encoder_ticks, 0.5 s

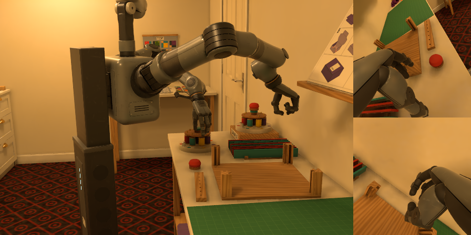R joints 118 93 -122 105 -101 53 -121, 569 -333 244, 0 0 -100, 94 -35 0, 5, tips 17 31 108, 25 61 109, 6 44 75, -13 41 66. L joints 89 62 -102 117 -62 32 135, 371 -9 139, 0 1 -100, 9 100 1, 80, tips 17 6 123, 29 -103 124, 6 -78 122, -13 -40 67. Torso joints 660. Base. Camera -430 -1401 560, 43 88 -22, 89 -45 -2
3389,3110,660,3244,896,2647,669,5,17,31,108,25,61,109,6,44,75,-13,41,66,3058,2758,884,3376,1340,2409,3582,80,17,6,123,29,-103,124,6,-78,122,-13,-40,67,660,0,0,2048

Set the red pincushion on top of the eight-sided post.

3389,3109,660,3244,896,2647,669,5,17,31,108,25,61,109,6,44,75,-13,41,66,3057,2758,884,3376,1340,2409,3582,96,17,13,121,29,-107,123,6,-107,124,-13,-40,67,660,0,0,2048
